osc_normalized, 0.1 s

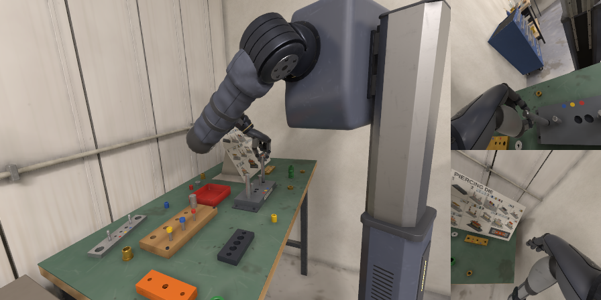R 378 -448 1212, 0 0 -100, 100 0 0, 96, tips 15 -12 123, 21 106 124, 4 106 125, -13 107 122, -28 104 102. L 386 -77 960, -1 0 -100, 72 70 0, 3, tips 15 -34 124, 16 -59 126, 7 -45 63, -10 -42 56, -22 -42 51. Base. Camera -240 598 1206, 78 -59 -21, -62 -78 -8

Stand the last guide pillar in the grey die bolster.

[0.000, 0.000, 0.000, 0.000, 0.000, 0.000, -1.00, 0.000, 0.000, 0.000, 0.000, 0.000, 0.000, 0.000, 0.000, 0.000, 0.000, 0.000, 0.000, 0.000, 0.000, 0.000, -0.002, -0.001, -0.014, 0.000, 0.000, 0.000, 1.00, 0.000, 0.000, 0.000, 0.000, 0.000, 0.000, 0.000, 0.000, 0.000, 0.000, 0.000, 0.000, 0.000, 0.000, 0.000, 0.000, 0.000, 0.000]
